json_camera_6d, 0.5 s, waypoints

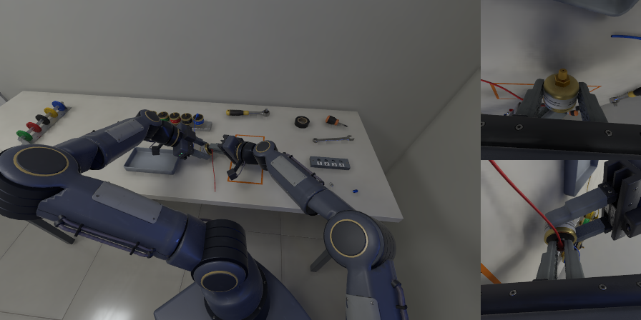R -94 -43 745, -77 -14 62, -47 -55 -69, 9. L -126 -34 757, 66 30 70, -17 -84 52, 44. Camera 1444, 0 -65 -76
{"right": {"position": [-0.094, -0.043, 0.745], "rotation": [-0.435, 0.827, -0.357, -0.468, -0.546, -0.694], "gripper": 0.009}, "left": {"position": [-0.126, -0.034, 0.757], "rotation": [-0.736, 0.460, 0.498, -0.172, -0.837, 0.519], "gripper": 0.044}}

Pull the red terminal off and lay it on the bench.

{"right": {"position": [-0.086, -0.046, 0.742], "rotation": [-0.436, 0.827, -0.356, -0.467, -0.546, -0.696], "gripper": 0.000}, "left": {"position": [-0.126, -0.034, 0.757], "rotation": [-0.735, 0.460, 0.498, -0.172, -0.837, 0.519], "gripper": 0.034}}
